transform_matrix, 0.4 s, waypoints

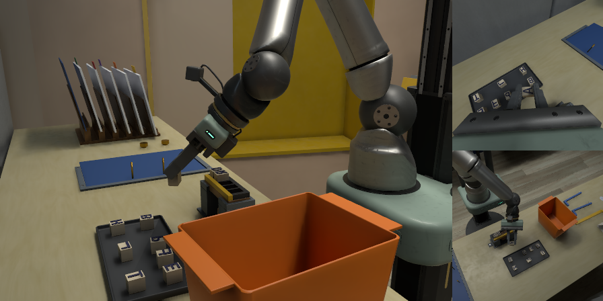R 521 10 128, 60 -36 -71, -51 -86 0, 23. Camera 703 679 360, -37 -88 -28, -92 39 -2
matrix: 0.610 -0.512 0.605 0.521 -0.364 -0.859 -0.360 0.010 0.704 0.000 -0.710 0.128; gripper: 0.023

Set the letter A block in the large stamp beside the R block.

matrix: 0.391 -0.835 0.388 0.476 -0.589 -0.551 -0.591 0.005 0.707 0.002 -0.707 0.146; gripper: 0.015
